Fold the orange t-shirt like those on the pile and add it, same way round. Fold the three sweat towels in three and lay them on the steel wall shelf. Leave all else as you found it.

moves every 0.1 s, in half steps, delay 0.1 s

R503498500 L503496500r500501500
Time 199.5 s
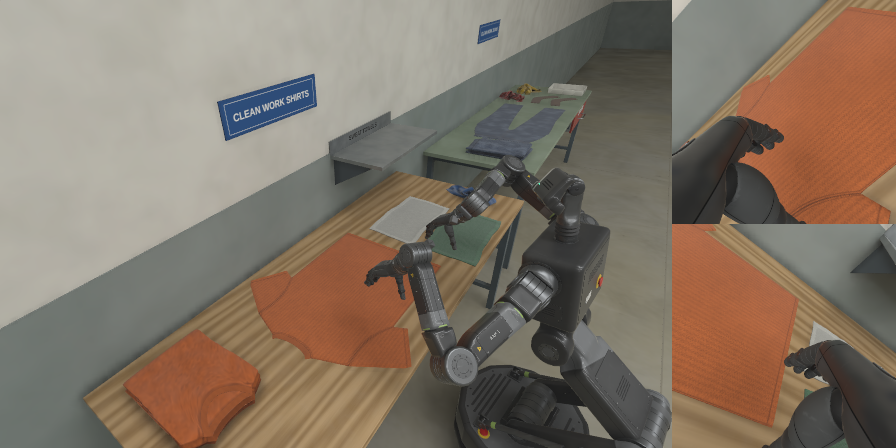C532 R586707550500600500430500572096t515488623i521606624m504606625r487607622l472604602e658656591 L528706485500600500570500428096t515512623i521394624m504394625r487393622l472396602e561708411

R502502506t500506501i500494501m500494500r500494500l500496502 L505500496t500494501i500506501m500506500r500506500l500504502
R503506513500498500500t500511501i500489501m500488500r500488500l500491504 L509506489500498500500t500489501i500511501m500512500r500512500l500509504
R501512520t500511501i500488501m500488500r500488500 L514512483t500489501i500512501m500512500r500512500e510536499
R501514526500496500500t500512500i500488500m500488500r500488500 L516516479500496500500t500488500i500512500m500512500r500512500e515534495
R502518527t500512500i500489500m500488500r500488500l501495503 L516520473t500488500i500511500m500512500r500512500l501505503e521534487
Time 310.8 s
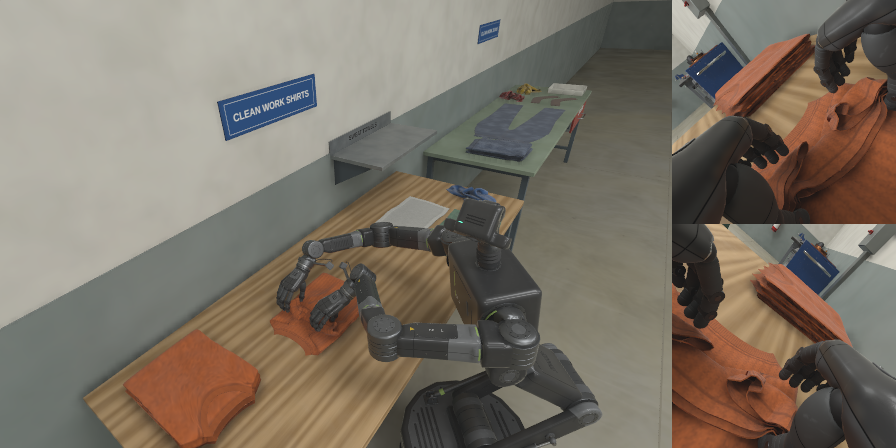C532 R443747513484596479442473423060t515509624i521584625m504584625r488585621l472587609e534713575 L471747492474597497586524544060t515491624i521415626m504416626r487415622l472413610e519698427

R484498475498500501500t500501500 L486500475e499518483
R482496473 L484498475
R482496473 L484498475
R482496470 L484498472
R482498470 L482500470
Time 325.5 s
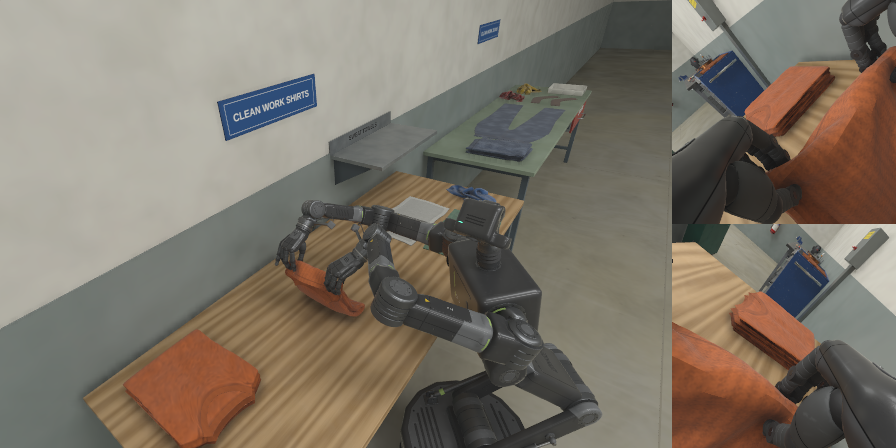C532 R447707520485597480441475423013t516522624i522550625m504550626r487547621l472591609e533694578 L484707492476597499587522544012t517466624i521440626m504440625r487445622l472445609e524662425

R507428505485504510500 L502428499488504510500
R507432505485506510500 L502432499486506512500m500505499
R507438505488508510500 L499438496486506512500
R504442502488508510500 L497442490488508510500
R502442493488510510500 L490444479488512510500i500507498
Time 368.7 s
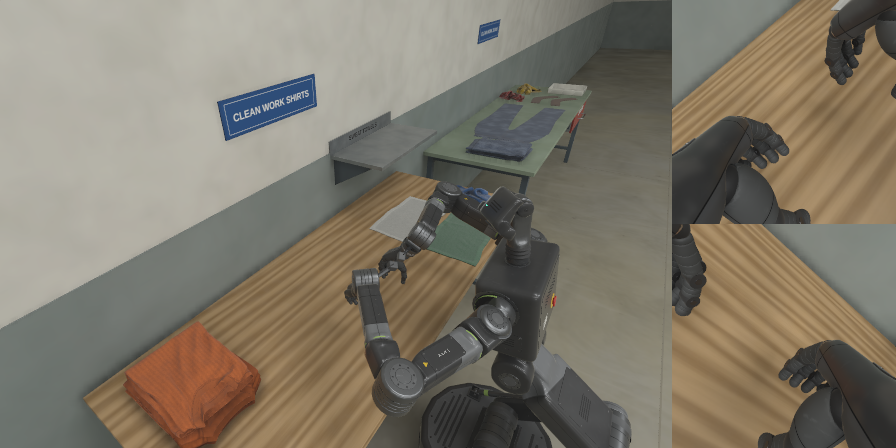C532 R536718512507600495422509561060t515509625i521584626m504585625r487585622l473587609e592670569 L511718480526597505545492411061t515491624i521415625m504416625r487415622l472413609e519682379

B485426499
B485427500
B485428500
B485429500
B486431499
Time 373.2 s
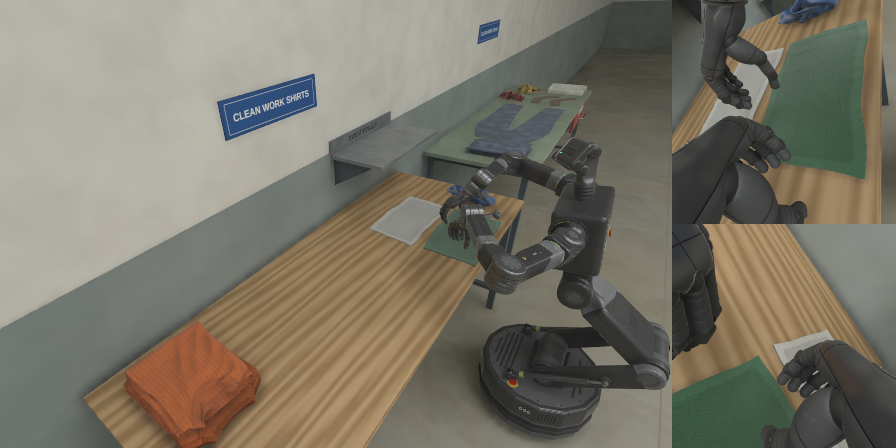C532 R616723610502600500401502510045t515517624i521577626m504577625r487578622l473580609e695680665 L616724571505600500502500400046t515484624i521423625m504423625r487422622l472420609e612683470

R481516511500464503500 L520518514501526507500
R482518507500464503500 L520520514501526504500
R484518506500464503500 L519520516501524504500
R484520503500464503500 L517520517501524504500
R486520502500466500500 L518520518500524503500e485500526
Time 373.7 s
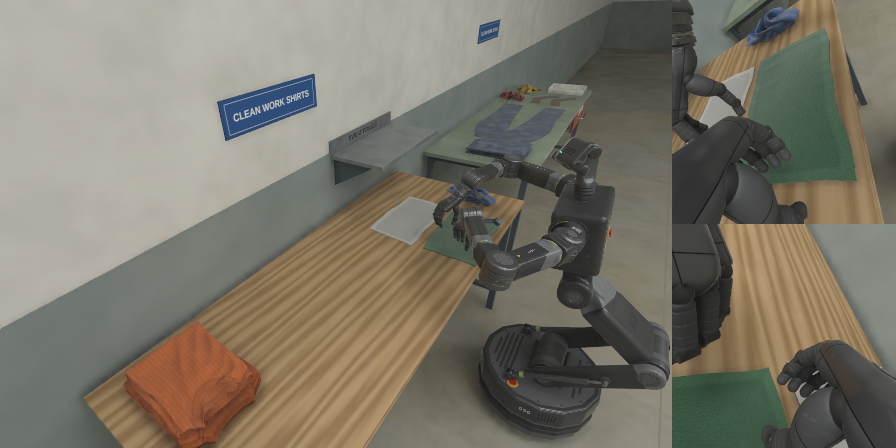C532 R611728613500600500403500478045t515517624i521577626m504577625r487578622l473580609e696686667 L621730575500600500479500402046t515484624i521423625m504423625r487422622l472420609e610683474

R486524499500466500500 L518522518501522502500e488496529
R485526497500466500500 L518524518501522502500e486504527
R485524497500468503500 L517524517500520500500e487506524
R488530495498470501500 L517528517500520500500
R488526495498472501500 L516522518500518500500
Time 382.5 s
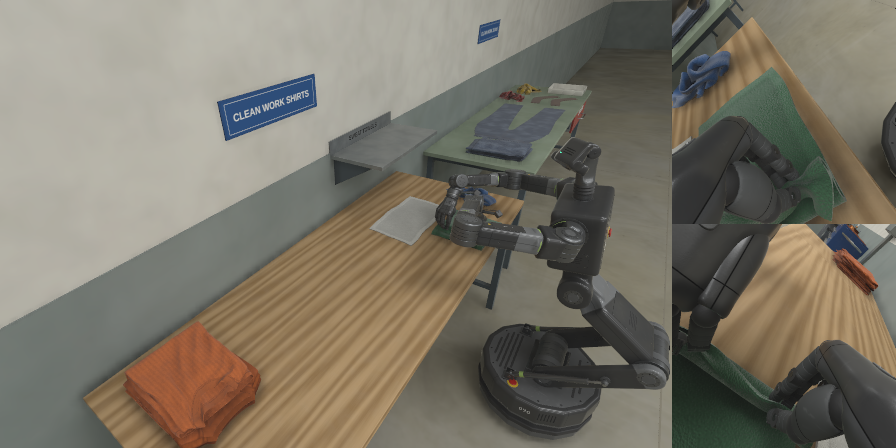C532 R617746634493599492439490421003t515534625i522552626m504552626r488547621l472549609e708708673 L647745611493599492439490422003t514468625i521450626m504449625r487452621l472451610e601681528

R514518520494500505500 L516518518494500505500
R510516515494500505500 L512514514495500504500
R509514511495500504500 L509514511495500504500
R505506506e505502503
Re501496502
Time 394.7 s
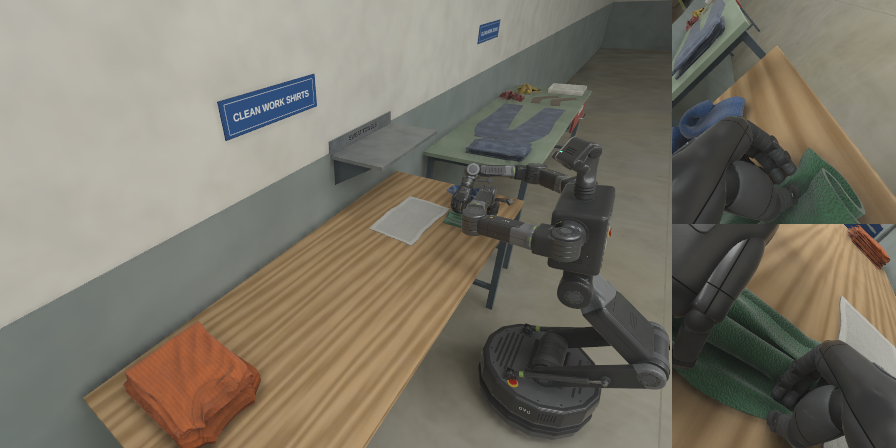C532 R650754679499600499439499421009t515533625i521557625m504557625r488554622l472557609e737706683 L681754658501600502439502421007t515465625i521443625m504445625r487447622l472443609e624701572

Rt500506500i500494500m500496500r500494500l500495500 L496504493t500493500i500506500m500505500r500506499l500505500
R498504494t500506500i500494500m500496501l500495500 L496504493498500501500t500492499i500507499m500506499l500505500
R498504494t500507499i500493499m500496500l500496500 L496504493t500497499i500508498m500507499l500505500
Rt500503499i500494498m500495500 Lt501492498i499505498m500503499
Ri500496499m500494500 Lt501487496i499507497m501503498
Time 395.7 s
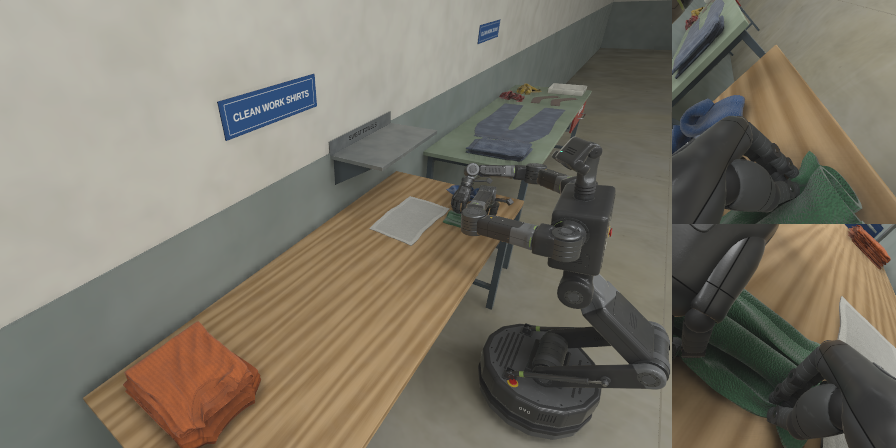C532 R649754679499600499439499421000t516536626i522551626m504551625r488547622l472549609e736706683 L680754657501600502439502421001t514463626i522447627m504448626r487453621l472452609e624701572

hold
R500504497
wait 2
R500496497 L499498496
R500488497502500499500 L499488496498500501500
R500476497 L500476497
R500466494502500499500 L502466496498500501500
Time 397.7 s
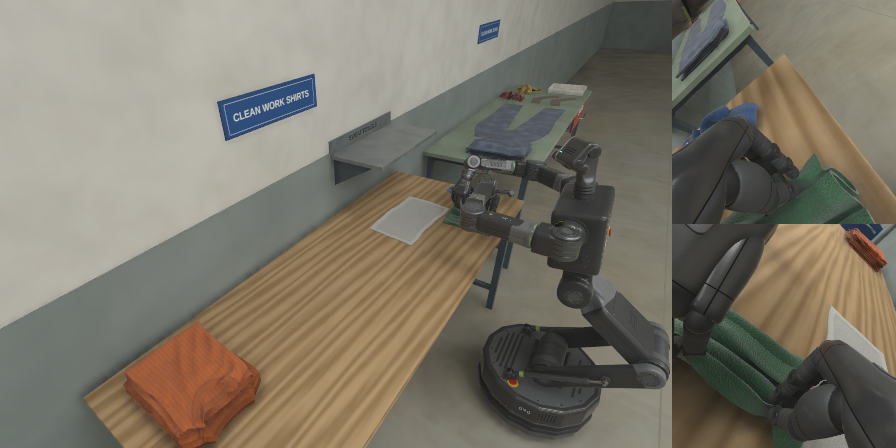C532 R648743677500600500439500421000t515535626i521550625m504550625r488547622l472549609e735701684 L678742655500600500439500421000t514463626i522447626m503449626r487453621l472452609e622695570

R493468485497500503500 L490470485503500497500
R491468484497500503500 L489468483505500496500e484486485
R489464483497500503500e494486500 L490466482
R489462483497500503500e492482499 L490464482503500497500
R489456483495500504500 L487460482505500496500
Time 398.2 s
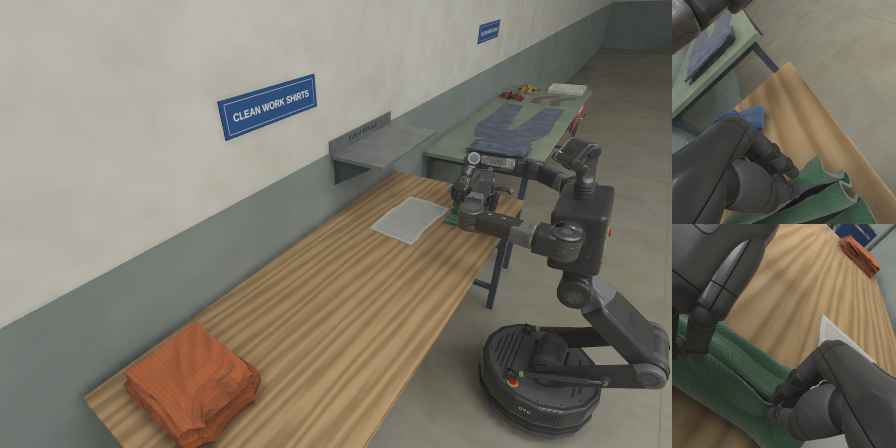C532 R646736674499600497439497421000t515535626i521550626m504550625r488547622l472549609e733699684 L676736652502600502439503421000t514463626i522447627m503449626r487453621l472452609e618692567

R487456479495500504500 L486460478505500496500
R486454478495500504500 L485456476505500496500
R485452476495500504500 L484454475505500496500
R485450476494500505500 L484452475505500496500
R484450475494500505500 L482450473506500495500
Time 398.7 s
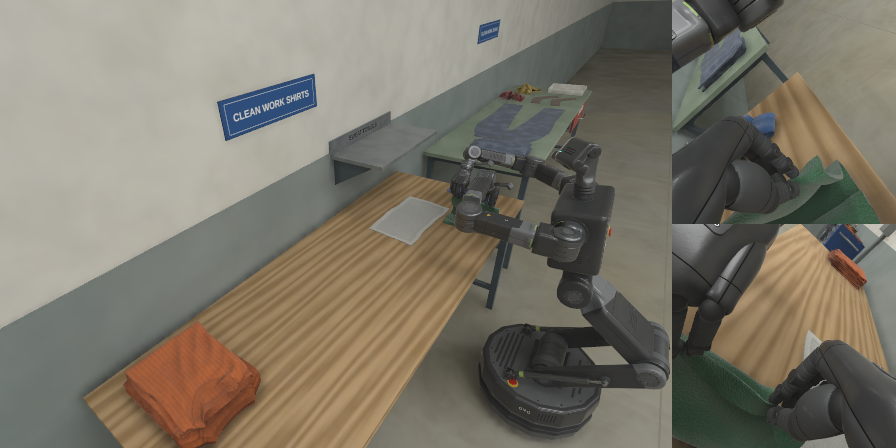C532 R642725669495600493439492421000t515535626i521550626m504550625r488547622l472549609e731696683 L672726647505600507439508421000t514463626i522447627m503449626r487453621l472452609e613689560

R484450475494500505500 L481448472506500495500
R482446473494500505500e480480496 L480450470506500495500
R481444472494500505500e480478496 L478448468505500496500
R480446470492500506500e479480494 L478446468507500496500e483484465
R478446468494500508500 L477446467506500495500e483484462
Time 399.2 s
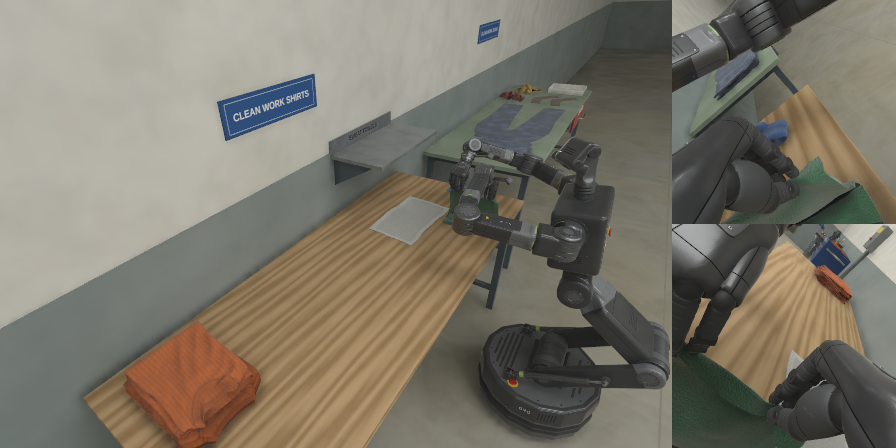C532 R637711663491599488439485422000t515536626i522550626m504550625r488547622l472549609e726691682 L667713641509599512439515422000t514463626i522447627m503449626r487453621l472452609e609686552

R478444468494500508500 L477444467506500495500
R480444467494500508500 L477446464506500495500
R477444467494500508500 L476444463506500495500
R477446467495502510500 L474446464506500495500
R476446465495502510500 L473444462506500495500
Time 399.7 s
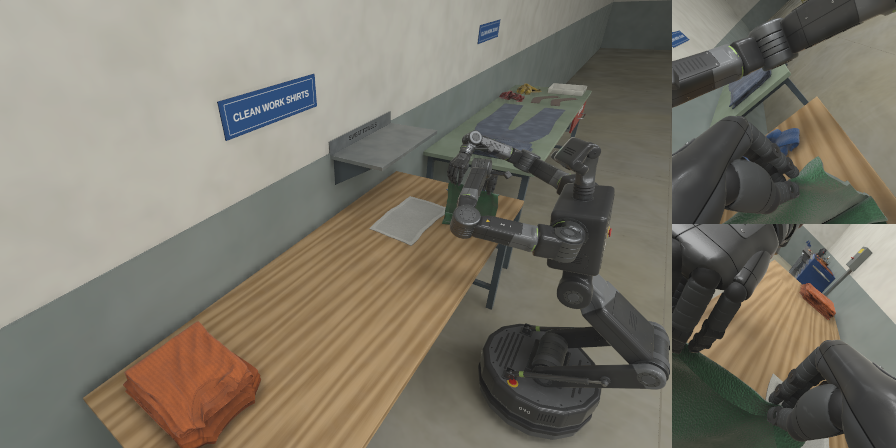C532 R631698655484597482441476423000t515536626i522551626m504550625r488547622l472549609e721687681 L661699633513598518440522423000t514463626i522447627m503449626r487453621l472452609e604683542

R477446464495502510500 L475446461506500495500
R477446464494500508500 L476446463506500495500
R477450467494500508500e477478488 L474450464506500495500e493490464
R477450467494500508500 L474450464506500495500
R479450466494502508500 L474448464505500496500
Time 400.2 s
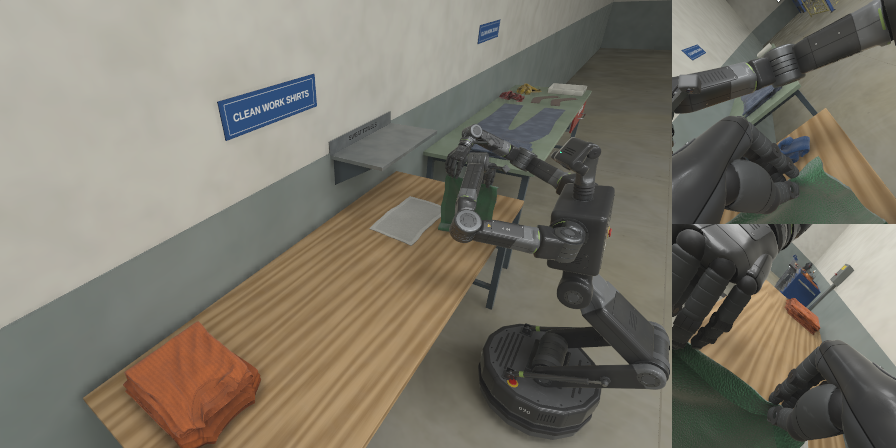C532 R625684646476594477442467425000t515536625i522551626m504550625r488547622l472549609e715682678 L654685624518596523442529424000t514463626i522447627m503449626r487453621l472452609e602681532

R477452464494502508500 L477450464505500496500
R478454468494500508500 L477452464506500498500
R478456468495500507500 L476456465505500496500
R480458470495500507500 L477456467505500496500
R480460470494502505500 L477458467505502496500
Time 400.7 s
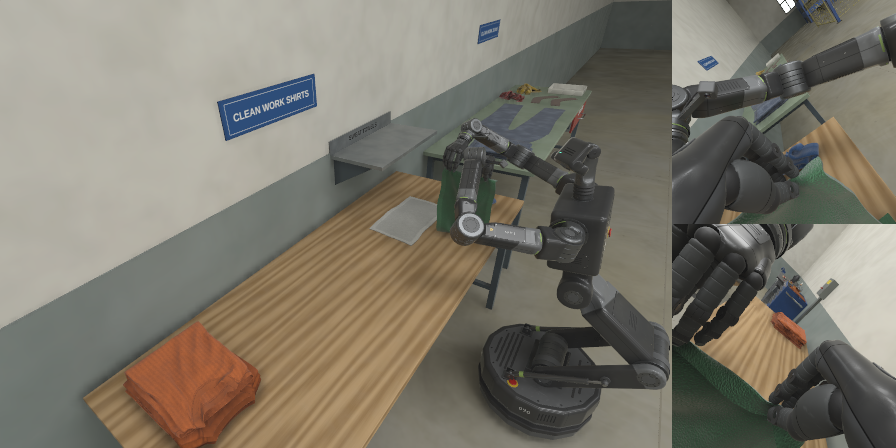C532 R618672638470591472444460427000t515536625i522551626m504550625r488547622l472549609e709678674 L648673615521594528443535426000t514463626i522447627m503449626r487453621l472452609e601679525

R482462470494502505500 L480460467
R482464473497500505500e486480483 L482464470503500497500
R484466475497500505500 L482464473
R485470476497500505500 L484468475503500497500
R486472478495500504500 L485470476503500497500
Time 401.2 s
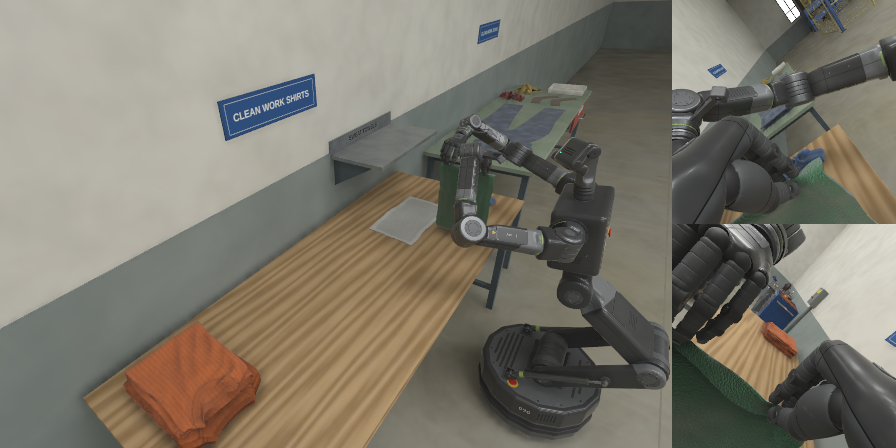C532 R613663631466589469445455430000t515536625i522551626m504550625r488547622l472549609e704673670 L642663608524592531443539427000t514463626i522447627m503449626r487453621l472452609e600678520

R486474480495502504500 L486474478503500497500
R489476481 L489476481e501490483
R491480484498500504500 L491478484502500499500e501492486
R497486490 L495484488
hold
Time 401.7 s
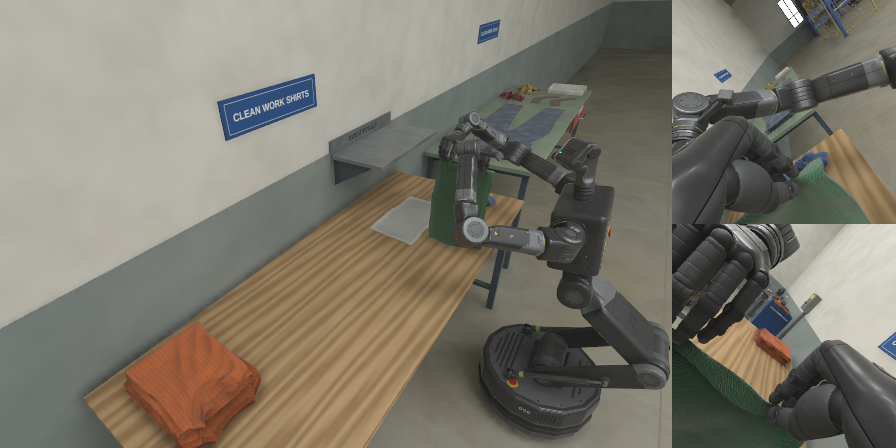C532 R609657626464587466446451431000t515536625i522551626m504551625r488547622l472549609e700670666 L638657603525591533444542428000t514463626i522447627m503449626r487453621l472452609e601676516

hold
hold
hold
hold
R504498502 L507498502
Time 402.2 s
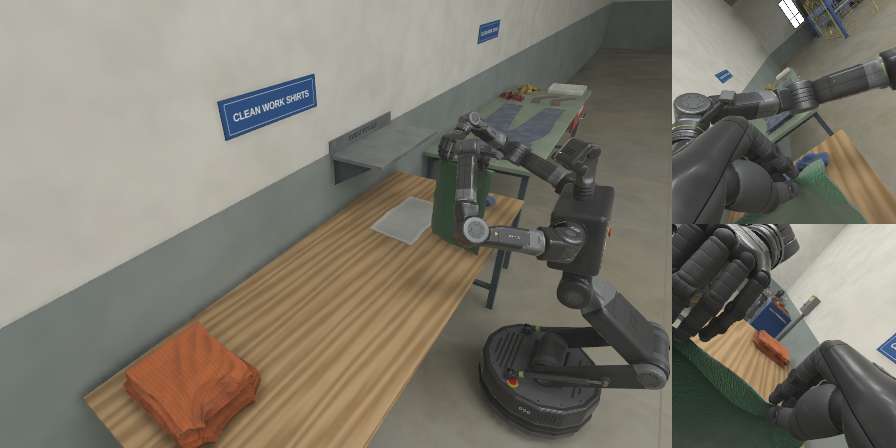C532 R608656625463587466447450431000t515536625i522551626m504551625r488547622l472549609e700670666 L637656602526591533444542428000t514463626i522447627m503449626r487453621l472452609e601676516

hold
hold
hold
R504498499
hold
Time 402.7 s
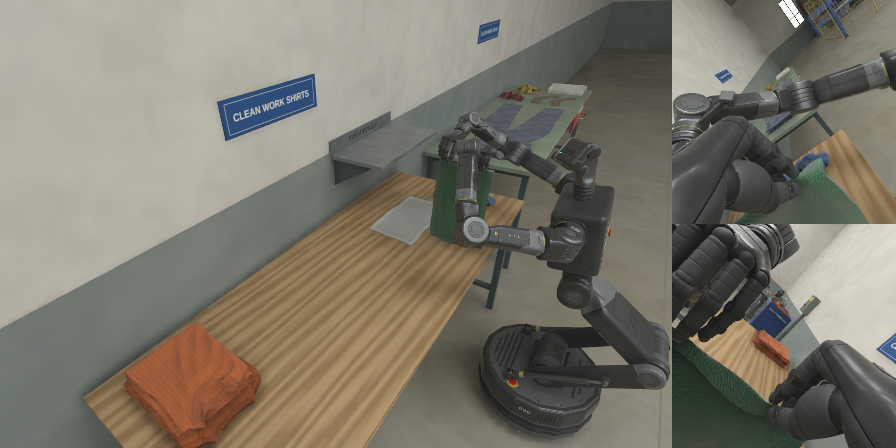C532 R608656626463587466447450431000t515536625i522551626m504551625r488547622l472549609e700670666 L638656602526591533444542428000t514463626i522447627m503449626r487453621l472452609e601676516

R503498500
hold
R503498500 L503500500
R505500506500500497500 L506504508
R509504511499498496500 L513508515
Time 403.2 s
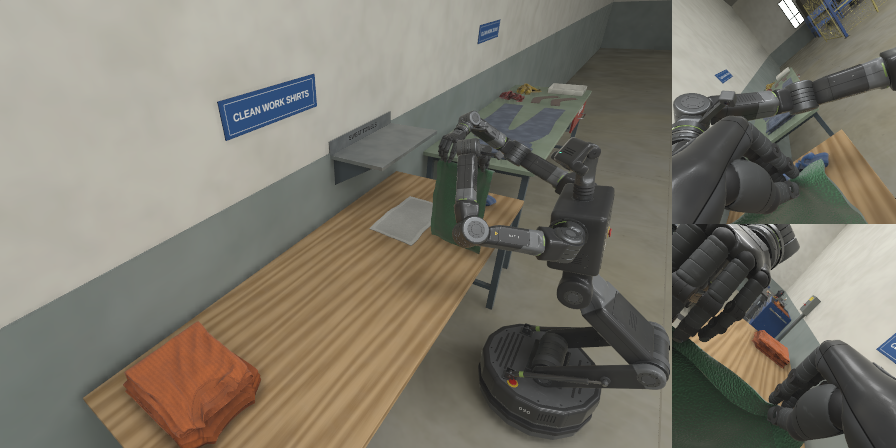C532 R609657626463587466447450431000t515536625i522551626m504551625r488547622l472549609e700670666 L638656602526591533444542428000t514463626i522447627m503449626r487453621l472452609e601676516

R510506515500498494500 L518514524
R511510519502498493500 L520516530
R514512522501496492500 L522520532
R516514525501496492500 L523522533
R518516527502496490500 L526524533
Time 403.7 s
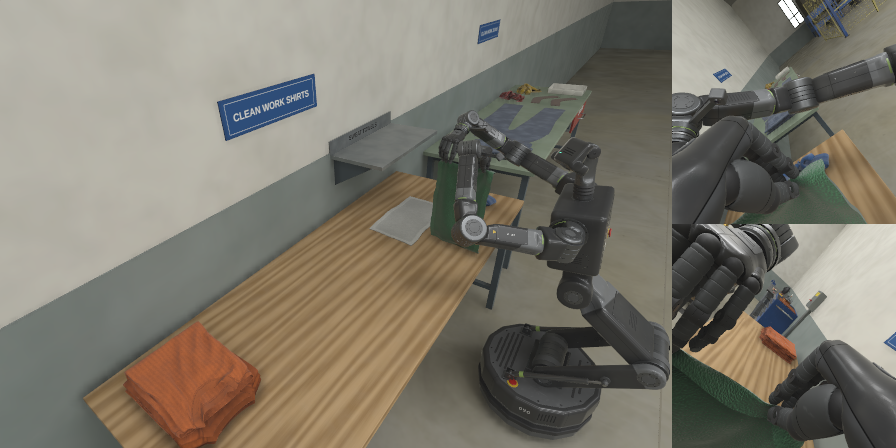C532 R610659629468588466445453430000t515536625i522551626m504551625r488547622l472549609e700671667 L641660608526591533444542428000t514463626i522447627m503449626r487453621l472452609e601677520

R521518527503498492500 L527526532
R523522527503498495500 L529530533
R526526530505500496500e520508517 L530530535e501504520
R527528532505500496500 L530532535498500501500
R527530532506500495500 L531532534497500503500
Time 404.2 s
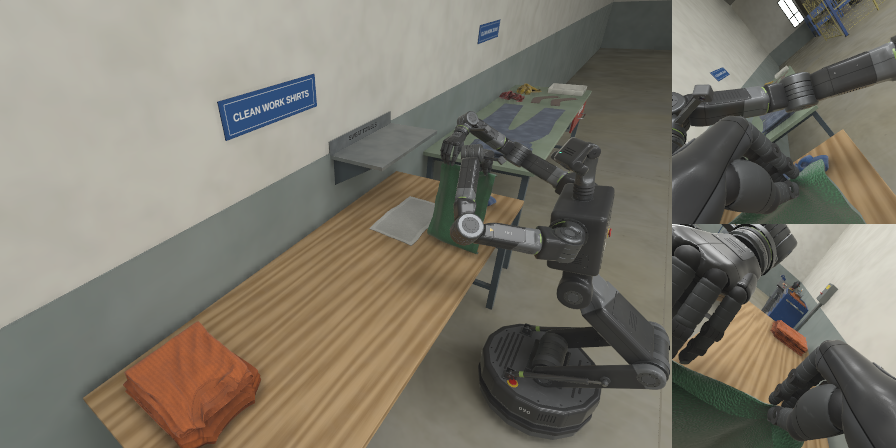C532 R615664637475591467444458428000t515536625i522551626m504550625r488547622l472549609e704673670 L647667617526591533444542428000t514463626i522447627m503449626r487453621l472452609e601679526

R529532533 L530534535497500503500
R529534533505500496500 L529534533497500503500
R529536533506500498500 L527534532497500503500
R527536532506500498500 L526532530497500503500
R527536532505500496500 L526530528497500503500
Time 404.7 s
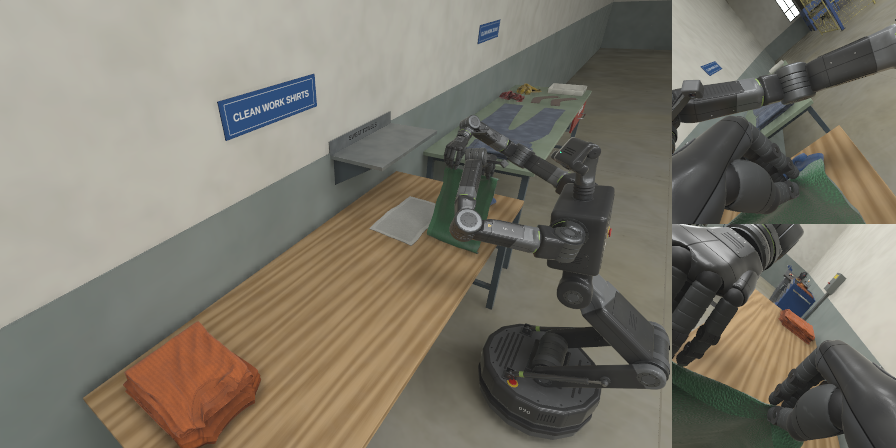C532 R623674647478593471443464426000t515536625i522551626m504550625r488547622l472549609e711678675 L655677627524592530443538427000t514463626i522447627m503449626r487453621l472452609e602680534

R526536530e526516515 L524530525495500504500
R525534529503498497500 L519528523497498505500
R523532527 L517526520498498504500
R521532524503500497500 L517524517497500503500
R518528521 L515520514497500503500
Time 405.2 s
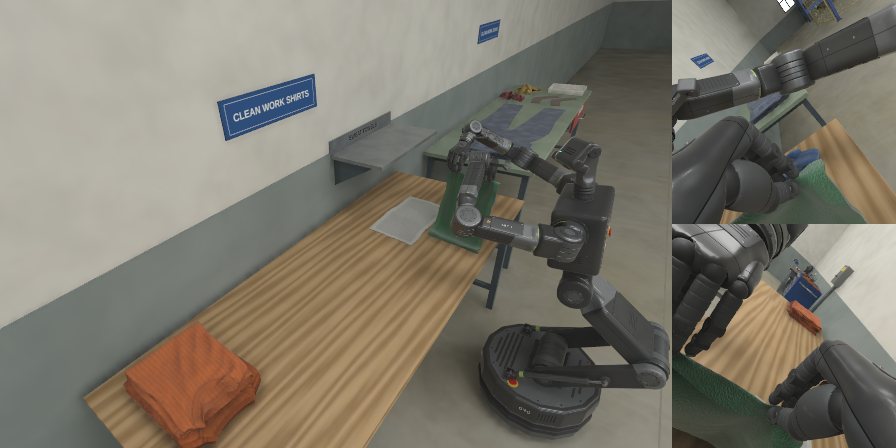C532 R629683654480595474442467425000t515536625i522551626m504550625r488547622l472549609e717683679 L660685633520594527442534426000t514463626i522447627m503449626r487453621l472452609e604681540

R517524520 L512518511497500503500
R516520515503500500500 L509516508497500503500
R509512508 L505508503
hold
hold
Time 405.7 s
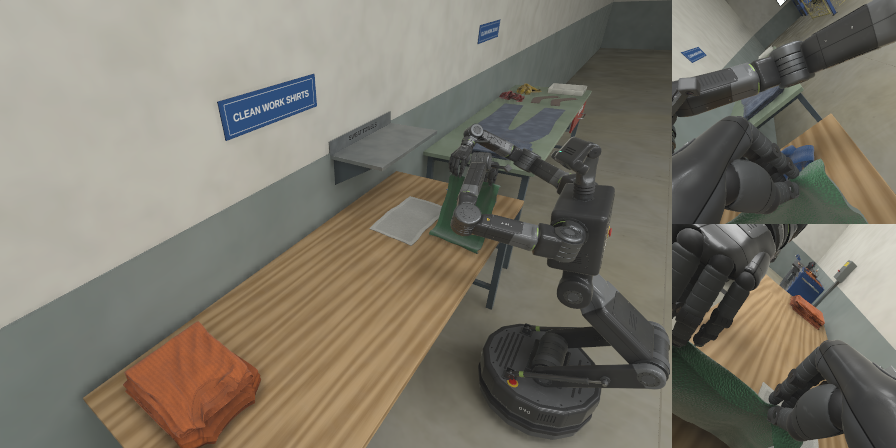C532 R634691660481595476442469425000t515536625i522551626m504550625r488547622l472549609e722686681 L663691637518595524442530425000t514463626i522447627m503449626r487453621l472452609e606681544

hold
hold
hold
hold
R499496496 L499498496
hold
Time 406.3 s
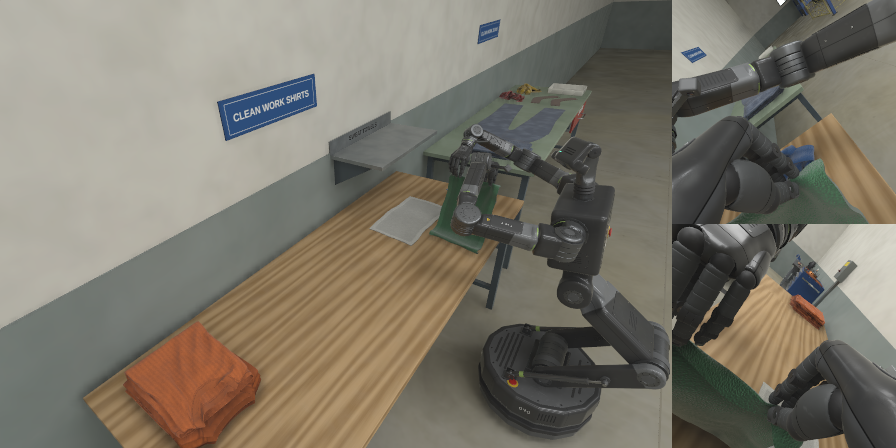C532 R634691660481595476442469425000t515536625i522551626m504550625r488547622l472549609e722686681 L663691637518595524442531425000t514463626i522447627m503449626r487453621l472452609e606681544

hold
L502496496
hold
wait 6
R495504491502500499500 L495502491
R490510488 L487504485498500501500e493500482
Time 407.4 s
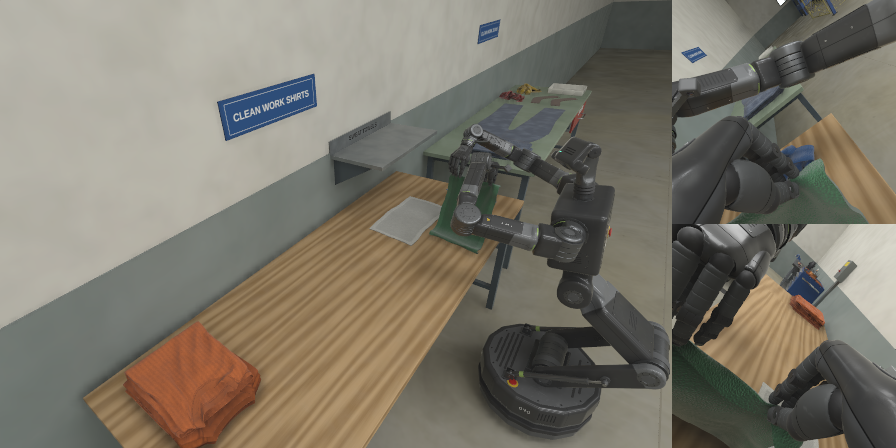C532 R633691660481595476442469425000t515536625i522551626m504550625r488547622l472549609e722686681 L663690637518595524442531425000t514463626i522447627m503449626r487453621l472452609e606681544

R486514483503500497500 L482506479
R483516483503500497500 L481506477498500501500
R483518480503500497500e488498495 L479510476497500503500
R483520480503500497500 L479512473
R482520476504500499500 L480516470497500503500
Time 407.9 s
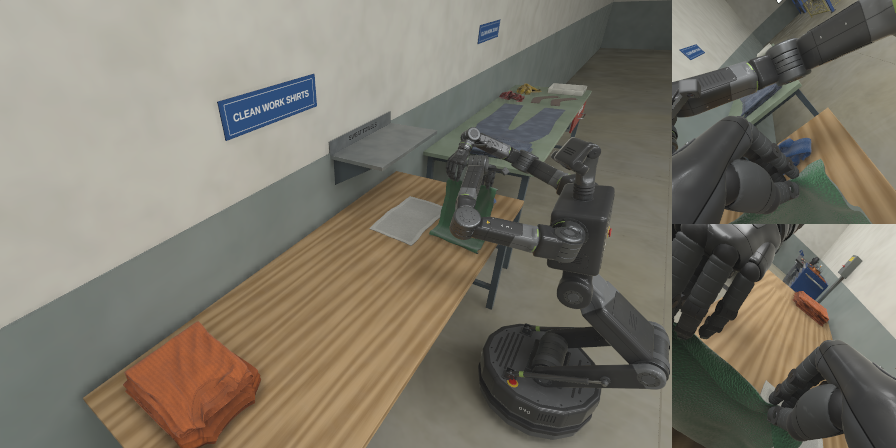C532 R630695657483596477441472424000t515536625i522551626m504550625r488547622l472549609e719687680 L658693633517596523441529424000t514463626i522447627m503449626r487453621l472452609e604682539

R480524470504500499500 L478518468497500503500
R478524468503500497500 L477522467495500504500
R477524467503500497500 L476524465
R474526464503500497500 L477528464496500501500
R474528464506500498500 L477528464494500502500
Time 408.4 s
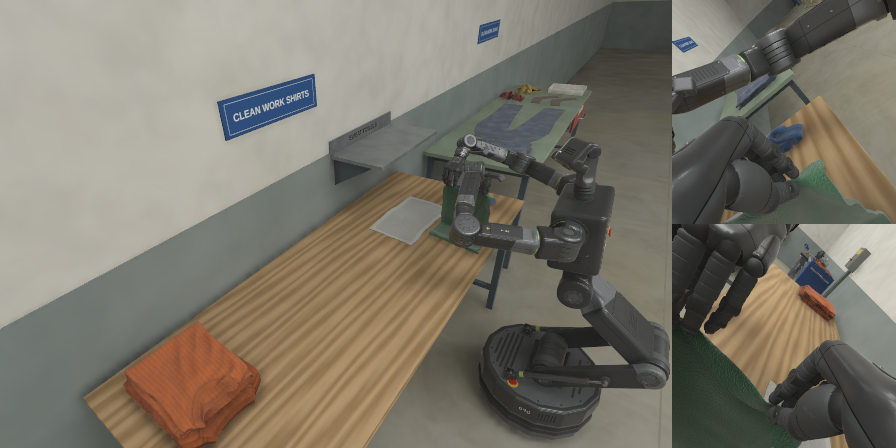C532 R624701650486597480441475423000t515536625i522551626m504550625r488547622l472549609e715689678 L652699625515597520441525424000t514463626i522447627m503449626r487452622l472452609e601686531

R476528463506500498500 L477530464495500504500
R474528464 L477530464495500504500e493512461
R474528464503500497500e474502485 L476532463495500504500e495512460
R476528465505500496500 L476530465495500504500e496514461
R476526465506500498500 L476528465495500504500e497514463
